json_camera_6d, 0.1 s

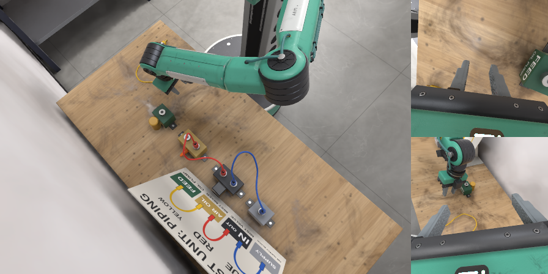R -247 -432 817, 13 98 17, -89 19 -41, 110. L -90 -178 993, 24 19 95, -58 82 -2, 36. Base. Camera 1797, -7 -32 -94
{"right": {"position": [-0.247, -0.432, 0.817], "rotation": [0.433, 0.095, -0.896, -0.892, 0.190, -0.411], "gripper": 0.110}, "left": {"position": [-0.090, -0.178, 0.993], "rotation": [0.779, 0.544, -0.311, -0.577, 0.816, -0.018], "gripper": 0.036}, "base": [0.000, 0.000, 0.000]}

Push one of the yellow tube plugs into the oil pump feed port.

{"right": {"position": [-0.247, -0.432, 0.817], "rotation": [0.433, 0.094, -0.896, -0.892, 0.190, -0.411], "gripper": 0.110}, "left": {"position": [-0.104, -0.201, 0.998], "rotation": [0.543, 0.795, -0.272, -0.781, 0.597, 0.184], "gripper": 0.036}, "base": [0.000, 0.000, 0.000]}
